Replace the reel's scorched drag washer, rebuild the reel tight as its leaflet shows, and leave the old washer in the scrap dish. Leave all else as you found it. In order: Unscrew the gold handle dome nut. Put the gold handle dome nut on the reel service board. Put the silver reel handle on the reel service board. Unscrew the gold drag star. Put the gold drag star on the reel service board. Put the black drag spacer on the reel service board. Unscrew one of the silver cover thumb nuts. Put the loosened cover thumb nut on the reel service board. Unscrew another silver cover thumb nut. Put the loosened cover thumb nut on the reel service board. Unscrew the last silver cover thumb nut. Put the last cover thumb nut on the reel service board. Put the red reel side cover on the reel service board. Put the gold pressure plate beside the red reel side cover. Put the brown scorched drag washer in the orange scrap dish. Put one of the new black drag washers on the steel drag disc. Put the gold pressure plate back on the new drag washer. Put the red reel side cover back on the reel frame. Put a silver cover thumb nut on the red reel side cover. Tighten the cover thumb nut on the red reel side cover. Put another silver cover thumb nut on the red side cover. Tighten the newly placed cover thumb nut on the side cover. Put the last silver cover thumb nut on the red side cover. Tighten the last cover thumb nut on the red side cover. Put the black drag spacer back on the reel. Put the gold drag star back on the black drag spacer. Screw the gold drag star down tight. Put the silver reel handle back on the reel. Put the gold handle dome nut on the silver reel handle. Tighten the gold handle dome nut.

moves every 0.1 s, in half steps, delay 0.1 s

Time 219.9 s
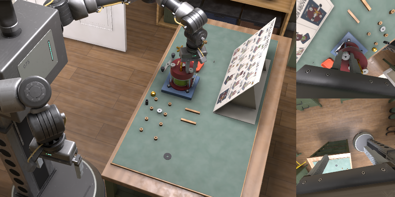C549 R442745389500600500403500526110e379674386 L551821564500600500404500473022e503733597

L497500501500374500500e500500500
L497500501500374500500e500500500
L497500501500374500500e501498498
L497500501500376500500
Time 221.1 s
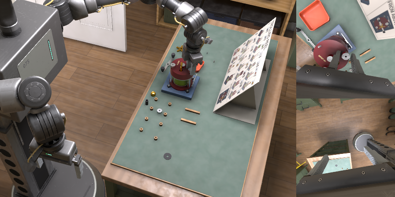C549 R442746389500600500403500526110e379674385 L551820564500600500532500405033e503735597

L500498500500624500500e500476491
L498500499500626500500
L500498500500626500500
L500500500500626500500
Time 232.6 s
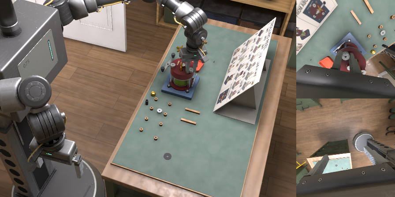C549 R442745389500600500404500526110e379674385 L551820564500600500407500464022e503732596

L500498500500374500500e500500500
L500498500500372500500
L500498500500372500500e501498498
L500498500500374500500e500500500
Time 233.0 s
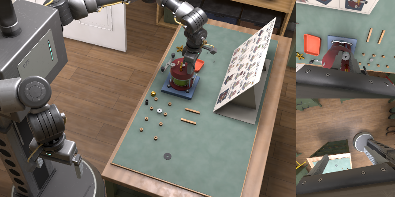C549 R442746389500600500403500526110e379674385 L551820564500600500468500405022e503733597

L500498500500384500510
L500498500500422500500
L500498500500464500500
hold
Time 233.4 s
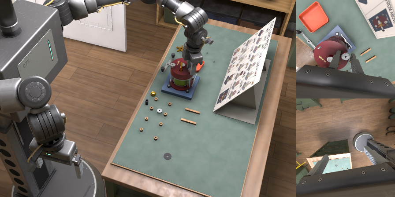C549 R442746389500600500403500526110e379674385 L552820564500600500533500406032e503734597

hold
hold
L498502499500550500500
L500502500500598500500e499478493
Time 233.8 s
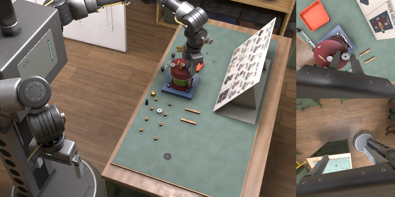C549 R442746389500600500403500526110e379674385 L551820564500600500532500405032e503734597

L500500500500624500500
L500498500500626500500
L498498499500626500500
L500498500500626500500
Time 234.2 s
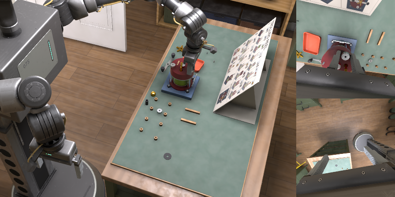C549 R442746389500600500403500526110e379674386 L551820564500600500451500413032e503730596

L499500502500626500500
L500500500500628500500e500498500
L500500500500626500500
L500500500500626500500e500500500
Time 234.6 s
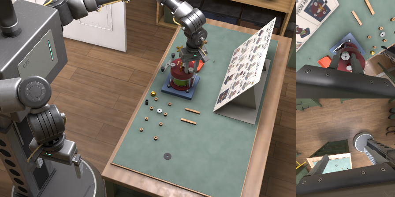C549 R442746389500600500404500526110e379674385 L551820564500600500400500491032e503728595

L500500500500626500500e500502500
L498498499500626500500
L499500502500626500500e499500502
L500498500500628500500
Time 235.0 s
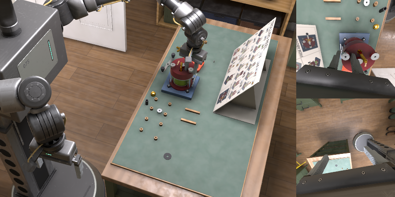C549 R442746389500600500403500526110e379674385 L551820564500600500422500563032e503728595

L500500500500626500500e500508504
L501498498500626500500
L499502502500626500500e498500504
L500500500500626500500e499500502
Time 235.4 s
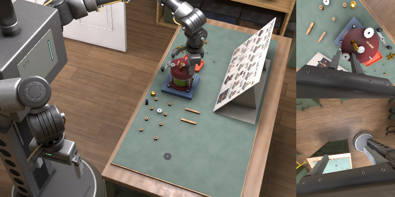C549 R442746389500600500404500526110e379674385 L551820564500600500498500600032e503728595

L498500499500626500500
L500498500500628500500e499500502
L500500500500626500500
L500500500500626500500e499506506
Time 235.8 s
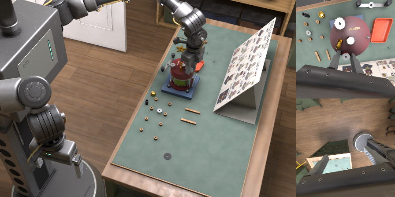C549 R442746389500600500403500526110e379674385 L551820564500600500582500558032e503728595

L500498500500626500500
L499500502499626502500e499500502
L500500500499628502500
L500500500500620500481
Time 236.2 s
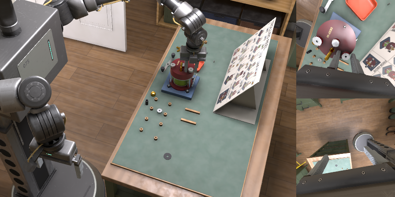C549 R442746389500600500403500526110e379674385 L551820564500600500599500486032e503728595

L500498500500578500500
L500500500500532500500
hold
hold
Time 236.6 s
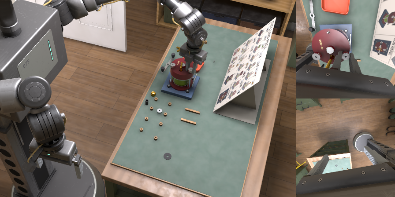C549 R442746389500600500403500526110e379674385 L551820564500600500582500443022e503726594

hold
hold
L500500500500452500500
L500500500500402500500
L500500500500376500500
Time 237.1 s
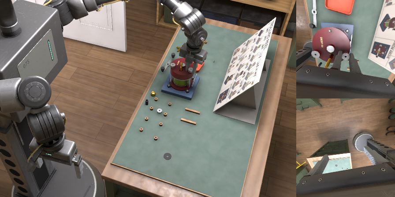C549 R442746389500600500403500526110e379674385 L551820564500600500592500460022e503726594

L500500500500374500500
L500500500500374500500
L498500499500374500500
L498500499500374500500e499508506
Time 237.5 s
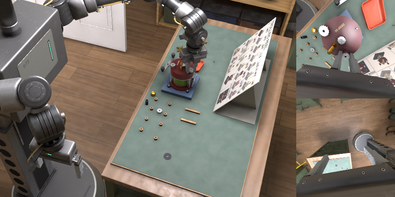C549 R442746389500600500403500526110e379674385 L551820564500600500584500554022e503732596

L498500499500374500500
L498500499500374500500e499498502
L498500499500374500500
L498500499500374500500e499496502
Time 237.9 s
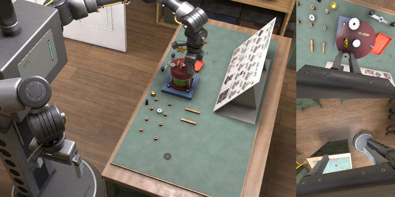C549 R442746389500600500403500526110e379674385 L551820564500600500514500599022e503733596

L498500499500372500500
L498500499500372500500e500492496
L498500499500374500500
L498500499500376500500e500498500
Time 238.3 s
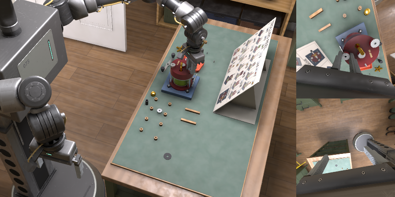C549 R442746389500600500403500526110e379674385 L551820564500600500441500581022e503732597

L498500499500374500500e501498498
L498500499500374500500
L498500499500372500500e500502500
L498500499499372502500e500500500
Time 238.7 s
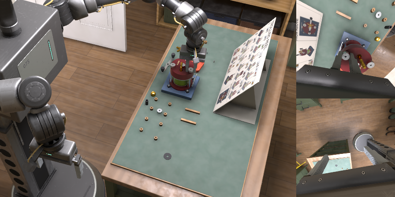C549 R442746389500600500403500526110e379674385 L551820564500600500400500496022e503733597

L498500499500374500500e500498500
L498500499500374500500e500502500
L498500499500372500500e500498500
L498500499500374500500
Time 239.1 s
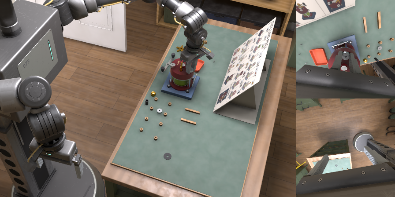C549 R442746389500600500403500526110e379674385 L551820564500600500438500422022e503732596

L498500499500372500500e499500502
L500500500500372500500e499502502
L500500500500382500510
L500500500500422500500
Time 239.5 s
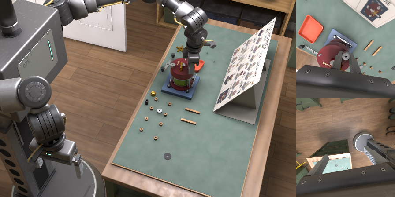C549 R442746389500600500403500526110e379674385 L551820564500600500509500400022e503732596

L500500500500466500500
hold
hold
hold
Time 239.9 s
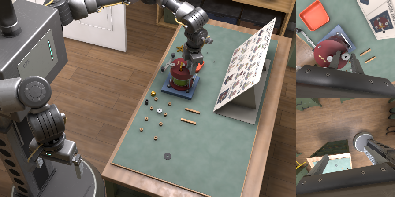C549 R442746389500600500403500526110e379674385 L551820564500600500533500406032e503734597

L498500499500546500500
L500500500500592500500e497482501
L500498500498616499500
L500498500500618500500
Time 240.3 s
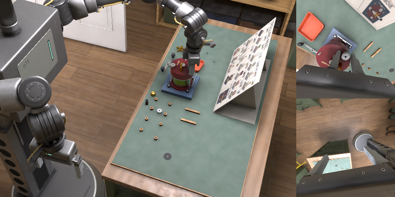C549 R442746389500600500404500526110e379674385 L551820564500600500495500400032e503733596

L498500499500620500500e498474490
L500500500500620500500
L499498502500620500500e498490499
L500498500500620500500
